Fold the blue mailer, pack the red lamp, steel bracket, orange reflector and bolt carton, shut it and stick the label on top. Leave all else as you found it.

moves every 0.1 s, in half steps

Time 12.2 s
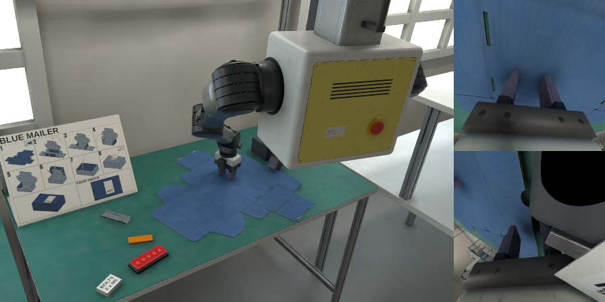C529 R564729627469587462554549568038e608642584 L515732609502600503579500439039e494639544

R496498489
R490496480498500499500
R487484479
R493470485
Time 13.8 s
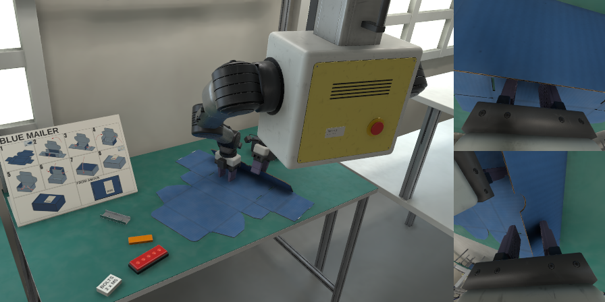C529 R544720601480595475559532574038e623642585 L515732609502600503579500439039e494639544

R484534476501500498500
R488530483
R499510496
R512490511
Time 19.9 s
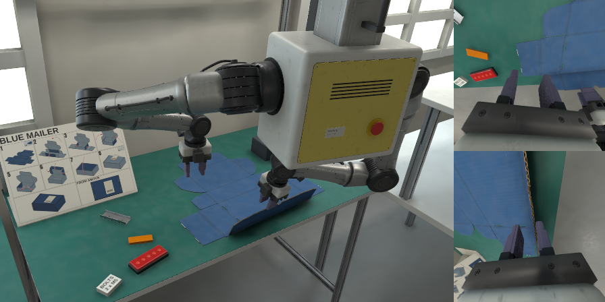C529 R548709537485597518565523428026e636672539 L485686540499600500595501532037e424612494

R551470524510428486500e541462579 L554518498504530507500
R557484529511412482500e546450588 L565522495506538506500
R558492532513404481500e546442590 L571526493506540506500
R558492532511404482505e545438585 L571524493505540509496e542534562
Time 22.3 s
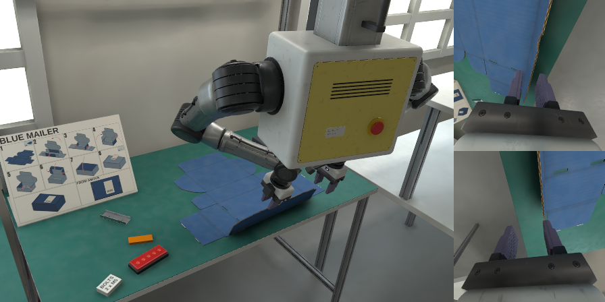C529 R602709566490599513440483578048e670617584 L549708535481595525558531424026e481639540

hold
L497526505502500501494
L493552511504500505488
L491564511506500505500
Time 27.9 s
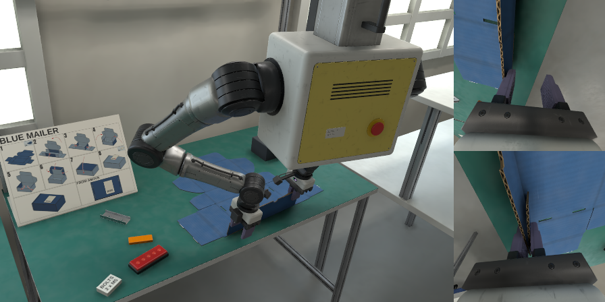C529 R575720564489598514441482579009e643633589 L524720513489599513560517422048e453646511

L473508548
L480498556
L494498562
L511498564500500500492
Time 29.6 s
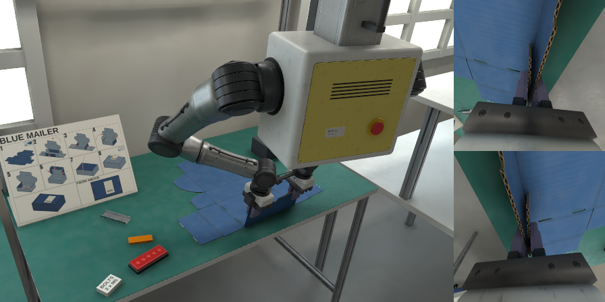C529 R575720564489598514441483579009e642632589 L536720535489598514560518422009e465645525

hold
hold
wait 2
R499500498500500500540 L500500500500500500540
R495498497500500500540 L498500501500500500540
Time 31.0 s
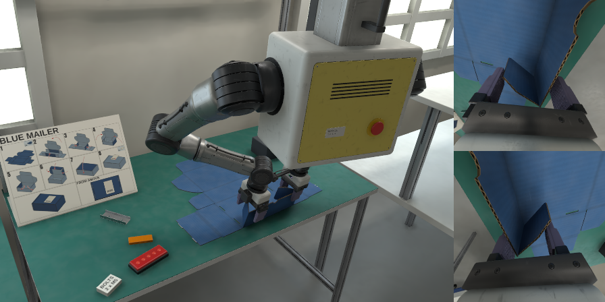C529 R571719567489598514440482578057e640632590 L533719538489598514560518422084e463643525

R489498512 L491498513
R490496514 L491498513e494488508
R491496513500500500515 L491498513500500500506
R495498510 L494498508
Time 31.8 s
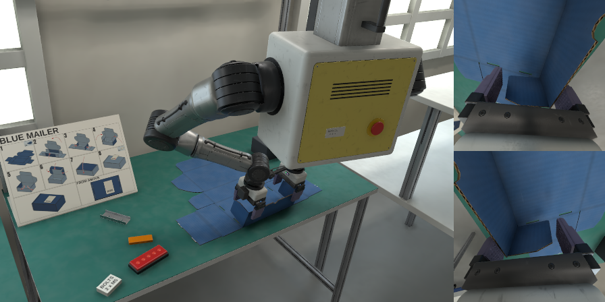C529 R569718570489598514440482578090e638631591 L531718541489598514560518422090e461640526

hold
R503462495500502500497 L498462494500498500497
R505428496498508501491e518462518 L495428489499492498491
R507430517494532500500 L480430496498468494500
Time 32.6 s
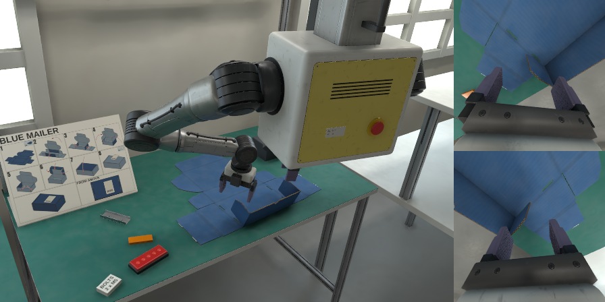C529 R570705581495600507501493600067e645625592 L519705542494600507596507474089e448637516

R504500568484598503493 L432500517497402484471e452500427
R503502566484594503500 L436504516497406484500e461498433
R498506568484588503497 L437508519500412485480e467496439
R489516568488572502500 L437516528500428487500
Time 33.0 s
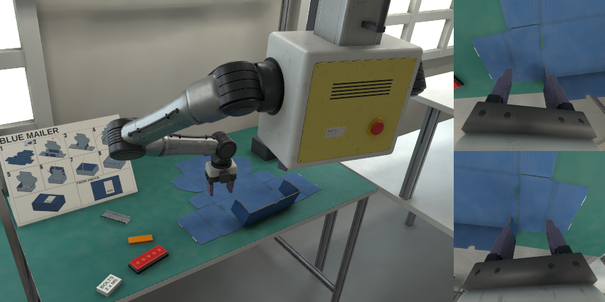C529 R570706596495600498563504577057e648627590 L505706546502600504592496540056e440636502

R481530567490556501500 L438528538499444490500
R471546568494534502500 L443544547498464494500
R465556569498518501500 L446556554499480498500
R458564569e419526502 L447564558
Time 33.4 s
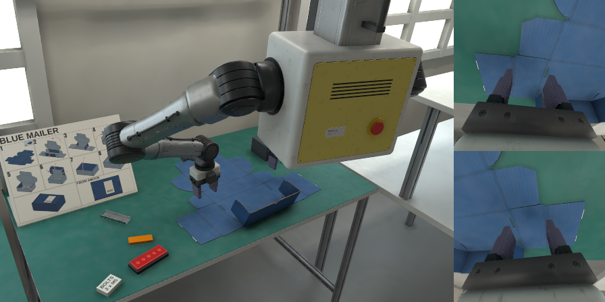C529 R564716610494600495580507560057e638633590 L493716556505600504579494561056e439637499

R459562563 L450564555
R471540540 L467540537
L490512514502500499500
R502502499502500499500
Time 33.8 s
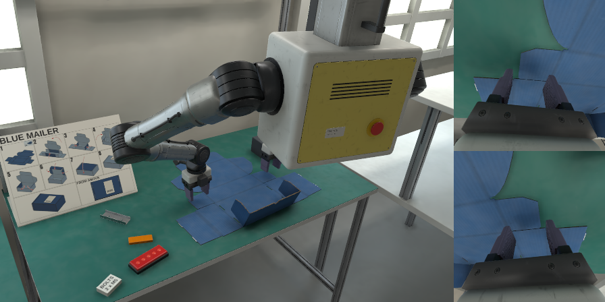C529 R559723617494600495579507560057e626636590 L487723563506600504579493561056e442639502

hold
hold
hold
hold
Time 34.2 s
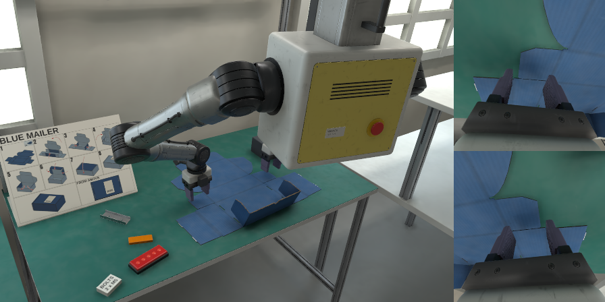C529 R559723617495600496580507560057e626636590 L487723562505600504579493561056e442639502

R495528504500498500500 L501528502
R489552505 L502552506500498500500e523520514
R489554499500498500500 L504552505
R493536498 L506536505
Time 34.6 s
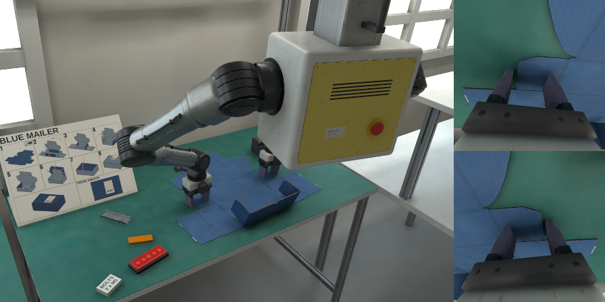C529 R558732617495600496579507561057e620640587 L487732563505600504579493561056e445643504

R488518493 L511518509
R481508487 L519506513
R481506487 L519506515
R486504488 L516502512
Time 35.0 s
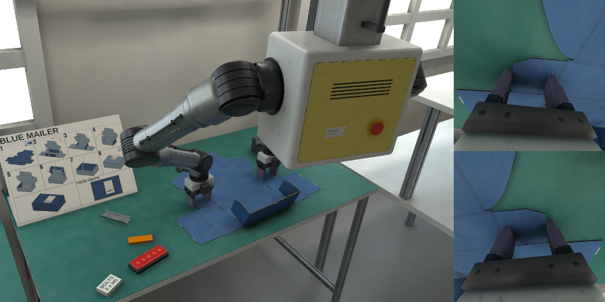C529 R556733617496600497579504561059e618641586 L489733565504600503579496562059e448644506

R491498490497498505497 L511498507
R491494490 L511492507
R489488493 L511486507
R488484493 L511482507
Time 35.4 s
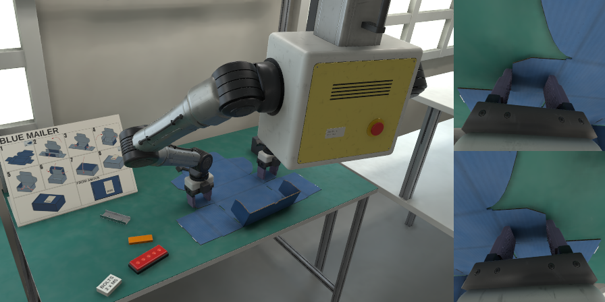C529 R556731617496600497579505561058e619641586 L489731565504600503579495561059e447644505

R487482491 L513480509
R486480490 L514476510
R484474488 L516472512
R481470485e505484511 L519468513
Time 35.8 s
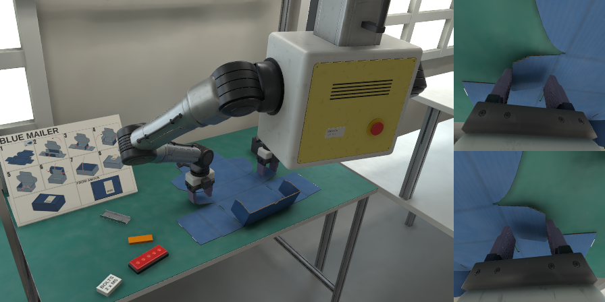C529 R555727616496600497579505561058e621639588 L490726565504600503579495561059e446642505

R478466482495500506500 L522464516505500494500
R478468482491498511492 L522466516509500489491
R492486494483498520500 L508486506516500478500
R511508507478500530487 L491506490522500470486
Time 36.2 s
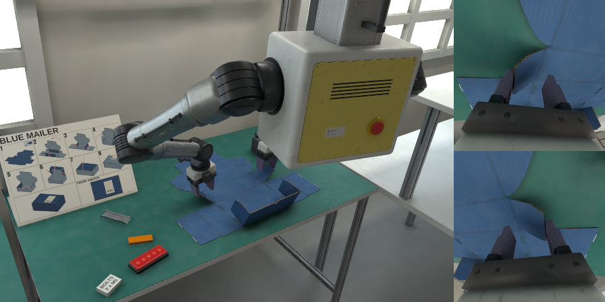C529 R554722615487599489578517561053e624637589 L491722567513599510578483561048e443640503

R526524517476500532500 L471524473524500470500e467492435
R534532523476500532490 L466530471524500470494
R528530523476500530500 L473530479524500468500
R517526516477500528500 L482526489522500470500
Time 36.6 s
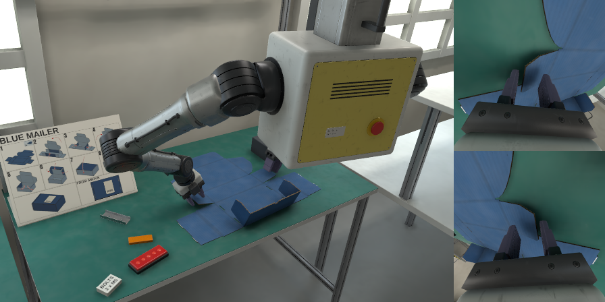C529 R560728619465590472571544555038e627642585 L486728562535590526571456555038e438639491

R506516505487500519500 L490514495516500483500
R502506501 L496504499
hold
hold
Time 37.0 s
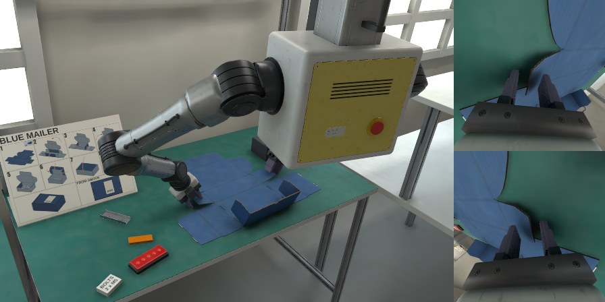C529 R560729620460587469569550553038e625644583 L485729562539587531569450553038e438640488

R489502493 L510502505
R481502487500498500500 L518502511
R484490488 L519490513
R489474493 L514474510
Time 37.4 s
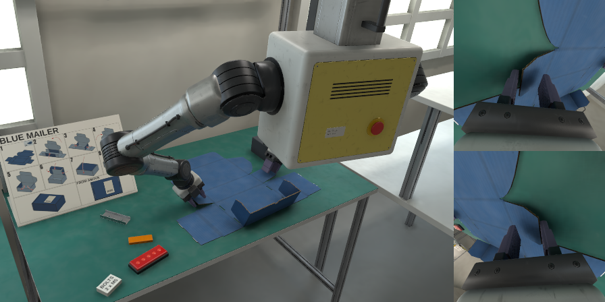C529 R558728618461587469568550554038e624645583 L488727563539587531569450553038e439641490

R484466490 L514466512
R475464480 L522464518
R465468473501500498500 L535468527499500502500
R457472467505500494500e500484515 L546472534495500506500
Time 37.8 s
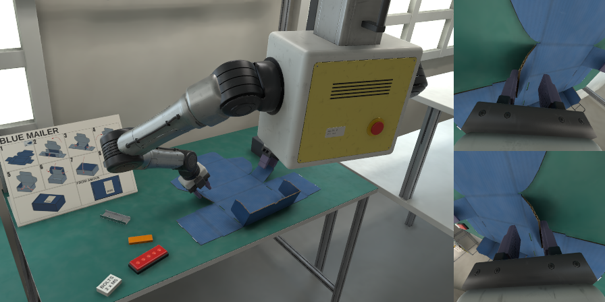C529 R552721614462588470569548554038e628642585 L493720568538588530569452554038e439640492

R451478463508500491500 L552478539492500509500e523508549
R453486462509500489500 L554488540491500511500e530510558
R453496462510500486500 L550498539490500514500
R450508461510500486500 L547510536490500514500
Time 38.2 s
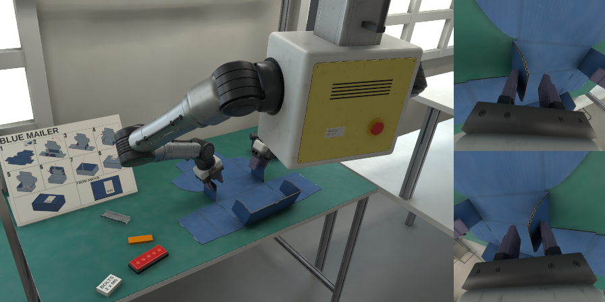C529 R542719605470593477573538557038e624640587 L504718576530593523573462557038e445642503

R456520465509500489500 L543520533491500511500
R464528471506500492500 L538528528494500508500
R473532479503500495500 L527532521495500506500
R480532483501500498500 L519532515
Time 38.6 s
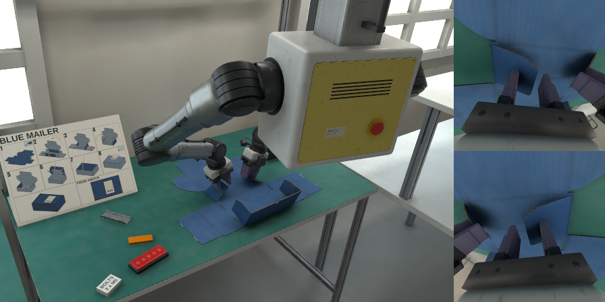C529 R534725600475595480575532558038e615642585 L511724581525595519575469559038e454646512

R486530490 L514530510
R491528492 L511528507
R494518495
L502506501
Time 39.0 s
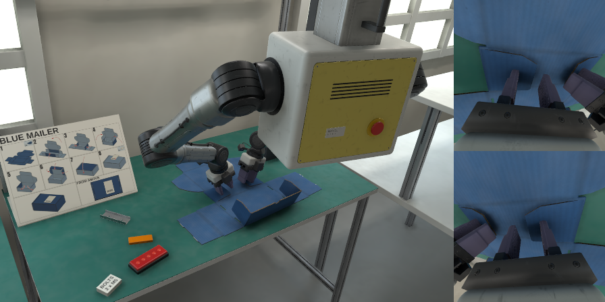C529 R533729599475595481575531558038e611645583 L512729583524595519575469559038e459649514

hold
hold
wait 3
R500500500 L499498498
R508480506 L491478492
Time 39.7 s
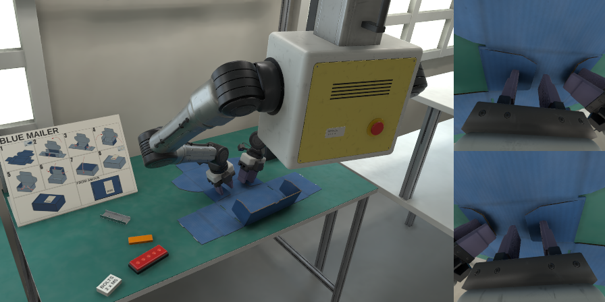C529 R533729599476595481575531558038e611645583 L512728583524595519575469559038e459649514

R519458515500500500500 L480458483e462476486
R536452529501500498500 L463452474499500502500
R547458538503498497500 L452458465497500505500
R557464543506500492500e546466526 L442464455494500508500
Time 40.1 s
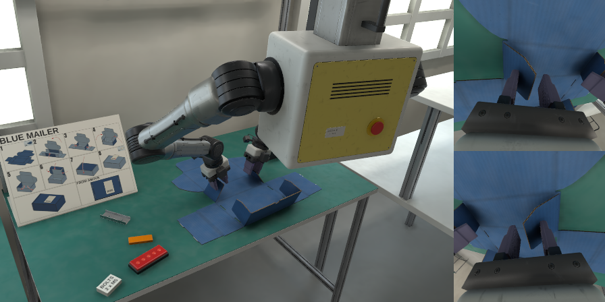C529 R540720604477596482575529559038e619640587 L506719577523596518575471559038e449643509

R564466545509500487507e544462526 L439466450489500512507
R563452543512500484500 L444454448486500517500
R568444531514500483512 L456444445486500517512
R584462514510500486500 L466462425489500512500
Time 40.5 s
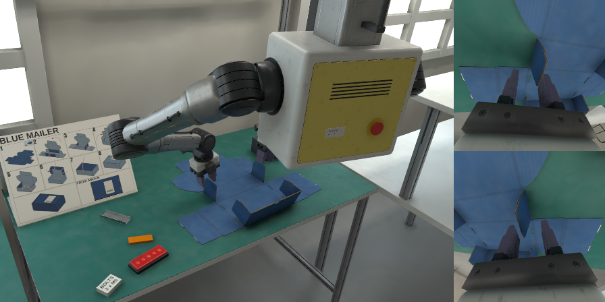C529 R553710613487599491578516561046e630631593 L494710566512599510578484561038e439636502

R601490502505500490508 L471488404492500509516e461476441
R608506496503500495500 L475506391494500506500e464480431
R608512496503500495500 L477512392e470482430
R599526497 L480526401497500503500
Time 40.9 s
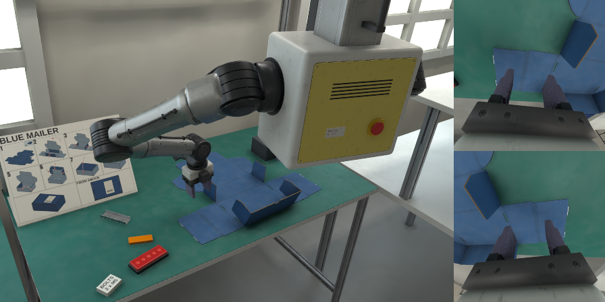C529 R575709613492600494578510561054e648627591 L488709545508599506578490561054e432631488

R592544493501500498500 L485544409497500503500
R584562489501500498500 L491562417497500503500
R574568488503500497503e527514479 L494570426499500502503
R544546493 L497546455
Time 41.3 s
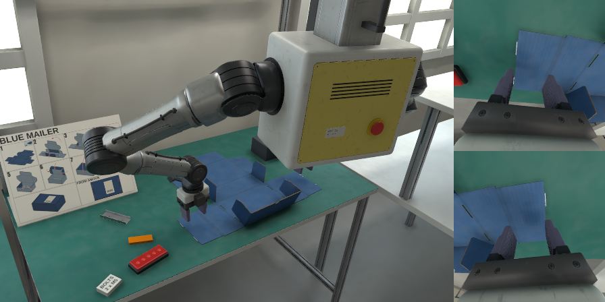C529 R593721611494600495579507561054e657629585 L486721527506600505579493561054e431633477

R514516498 L497516484
hold
L499500502498500501500
hold
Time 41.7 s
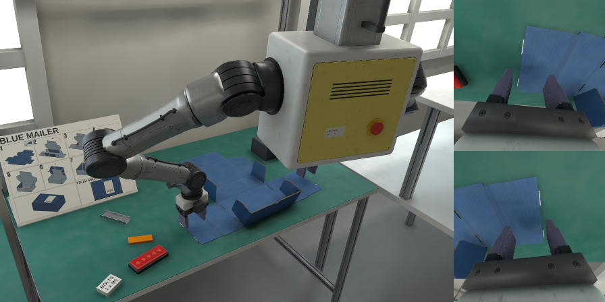C529 R595723611494600496579507561057e658629585 L486723525505600504579493561057e432634476

hold
hold
hold
hold
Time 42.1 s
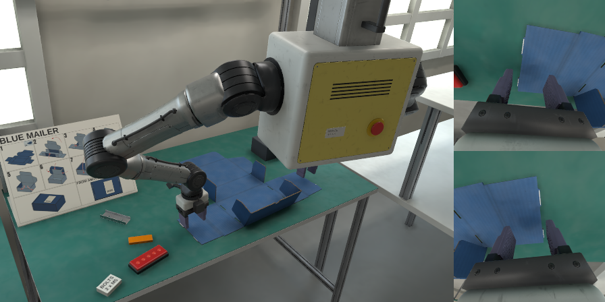C529 R595723611494600496579507561057e658629585 L486723525505600504579493562057e432634476

R501528498 L503526503
R501552498 L508550506
R500554494 L510552505
R498536494 L507536504
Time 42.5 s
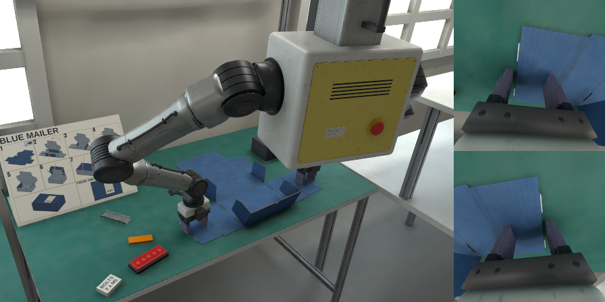C529 R595732610494600496579507561057e655634584 L487732526505600504579493562057e435639478

R487518491 L512518511
R479508486 L519506515e510510520
R479506486 L520504517503502497497
R484504488497500503497 L514502510
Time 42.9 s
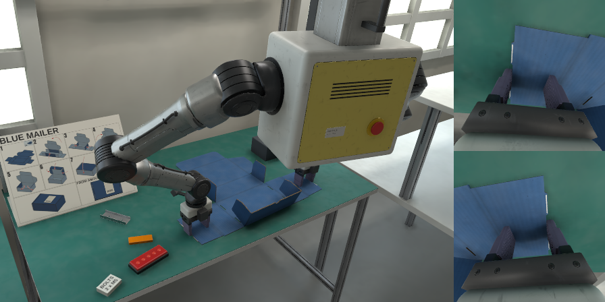C529 R594733609497600497579504561059e653635583 L489733527504600503579495562059e437640481

R486498490495500506500 L511496509
R486492490 L511492509
R486488490 L512486511
R486486490 L512482511505500494500
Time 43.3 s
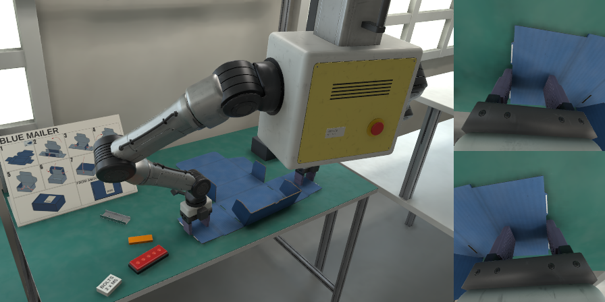C529 R594731609496600497579505561059e654634584 L489731527504600503579495561058e436640481

R484482490 L514480510
R484478488 L514476512
R481476487 L517472514
R481474485 L519470515
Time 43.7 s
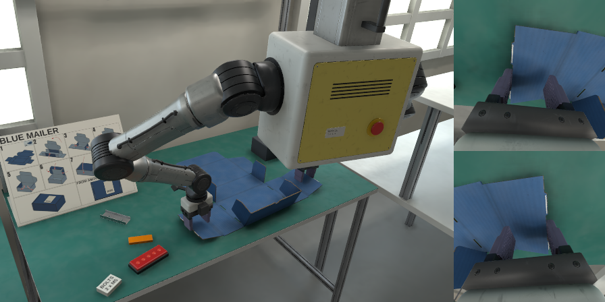C529 R593727608496600497579505561059e656632584 L489726528504600503579495561059e435638480

R476470484 L522468516
R473468481e502486508 L525466520
R470466476e500486508 L530464524
R465468473 L535464527
